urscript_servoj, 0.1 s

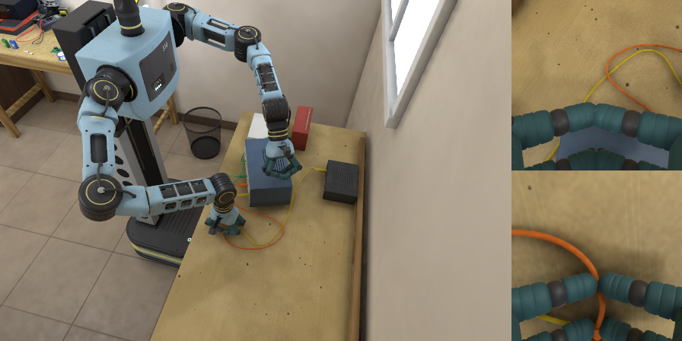R joints 53 64 -78 105 -111 74 46, 424 -298 -5, 0 0 -100, -100 7 0, 0, tips 19 -7 109, 19 9 110, -19 9 109, -19 -9 109. L joints 86 -2 -97 61 87 -49 94, 572 -157 139, 29 -46 -84, -86 -50 -2, 0, tips 19 3 108, 19 -6 110, -19 -5 107, -19 5 107. Torso joints 703. Base. Camera 653 -798 946, -16 62 -77, 96 28 2
servoj([0.9287, 1.1201, -1.3534, 1.8355, -1.9401, 1.2953, 0.8084]) # right
rq_move(255) # right
set_thumb([0.019, -0.007, 0.109]) # right
set_index([0.019, 0.009, 0.110]) # right
set_middle([-0.019, 0.009, 0.109]) # right
set_ring([-0.019, -0.009, 0.109]) # right
servoj([1.5004, -0.0286, -1.6989, 1.0575, 1.5154, -0.8476, 1.6368]) # left
rq_move(255) # left
set_thumb([0.019, 0.003, 0.108]) # left
set_index([0.019, -0.006, 0.110]) # left
set_middle([-0.019, -0.005, 0.107]) # left
set_ring([-0.019, 0.005, 0.107]) # left
set_torso([0.703])
set_base([0.000, 0.000, 0.0000])

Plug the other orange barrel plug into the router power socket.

set_thumb([0.019, -0.003, 0.106]) # right
set_index([0.019, 0.002, 0.105]) # right
set_middle([-0.019, 0.002, 0.105]) # right
set_ring([-0.019, -0.002, 0.105]) # right
set_thumb([0.019, -0.008, 0.098]) # left
set_index([0.019, 0.013, 0.091]) # left
set_middle([-0.019, 0.010, 0.093]) # left
set_ring([-0.019, -0.010, 0.094]) # left
set_base([0.000, 0.000, -0.0002])
